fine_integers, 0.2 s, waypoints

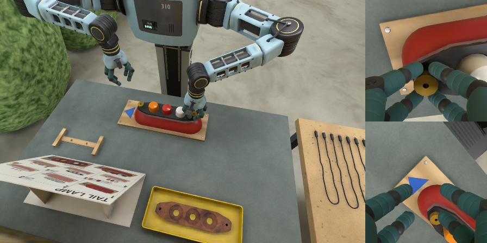R 339 -112 1011, 0 0 -100, -73 69 0, 29, tips 18 -22 131, 19 23 131, -19 22 131, -19 -22 131. L 385 216 920, 0 0 -100, -16 -99 0, 5, tips 19 10 131, 19 -11 131, -19 -11 131, -19 10 131. Base. Camera 834 261 1570, -52 -11 -85, -23 97 1
33897,-11170,101103,-12425,28851,7,2874,1826,-2224,13083,1857,2270,13099,-1857,2179,13110,-1857,-2205,13122,38527,21615,92001,-31283,2467,43,507,1878,1016,13078,1857,-1111,13098,-1857,-1061,13088,-1857,1023,13107,0,0,0

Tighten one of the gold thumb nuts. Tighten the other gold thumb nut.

33891,-11160,101098,-12424,28852,9,2827,1818,-2249,13080,1857,2234,13091,-1857,2189,13105,-1857,-2267,13055,38574,21576,91979,-31096,4237,54,220,1878,610,13079,1857,-1243,13097,-1857,-560,13089,-1857,775,13060,-2,1,-2
